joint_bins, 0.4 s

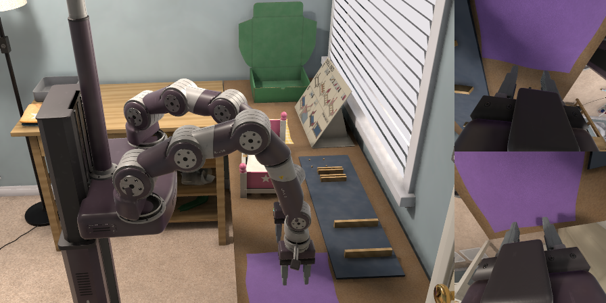R joints 10 60 0 101 0 19 -96, 475 -264 841, 1 0 -100, 100 -6 1, 50. L joints -32 63 15 61 0 41 -62, 489 -86 842, -1 1 -100, -100 7 1, 50. Torso joints 757. Base. Camera 210 -1308 1876, 7 86 -50, 100 -9 -2

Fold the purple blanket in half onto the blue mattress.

129 129 128 127 130 128 125 136 127 130 127 126 127 130 129 136 128 129 120 128
